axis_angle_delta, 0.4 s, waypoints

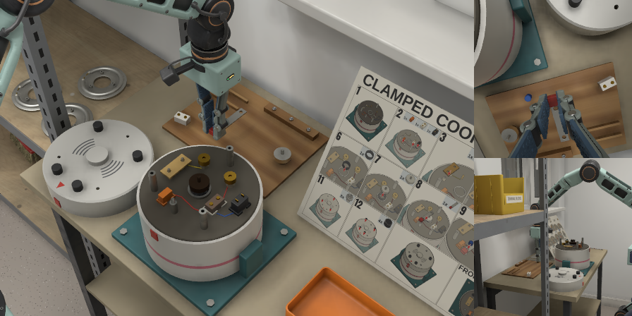R 593 131 801, -1 0 -100, -11 99 0, 15. Base. Camera 43 -602 1754, 42 51 -75, 76 -65 -2

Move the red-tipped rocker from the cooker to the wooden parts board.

position: 0.5 0.3 -3.7; rotation: 0.23 -0.76 0.60 0.9; gripper: 0.0
base: 0.0 0.0 0.0
